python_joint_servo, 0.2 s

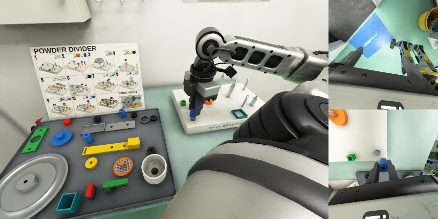R joints 103 104 -91 137 -84 99 -31, 246 -375 125, 1 0 -100, -90 43 0, 23. L joints 73 117 -53 128 -71 101 -165, 215 440 197, 0 0 -100, 0 -100 0, 110. Torso joints 442. Base. Head -47 42. Camera 97 -61 422, 51 -55 -67, -73 -68 0
right.servo_j([1.793, 1.820, -1.592, 2.396, -1.464, 1.735, -0.540])
right.gripper.move(0.023)
left.servo_j([1.265, 2.040, -0.933, 2.227, -1.236, 1.769, -2.877])
left.gripper.move(0.110)
torso.move(0.442)
base.move(0.000, 0.000, 0.000)
head.move(-0.823, 0.732)

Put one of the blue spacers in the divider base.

right.servo_j([1.771, 1.982, -1.503, 2.338, -1.452, 1.809, -0.759])
right.gripper.move(0.000)
left.servo_j([1.266, 2.037, -0.924, 2.223, -1.232, 1.777, -2.876])
torso.move(0.439)
